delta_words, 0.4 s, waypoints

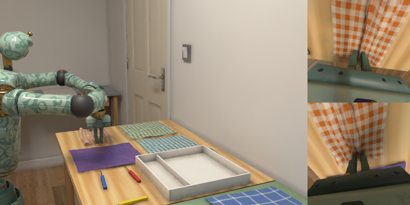R -268 507 1486, -1 100 0, 95 1 32, 12. L -333 508 1688, 0 100 0, -95 0 -33, 12. Base. Camera 521, 0 21 98, 100 1 0

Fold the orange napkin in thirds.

R right 1 down 3 tipaway 0 close 5 L down 4 tipleft 1 close 5 B500501500
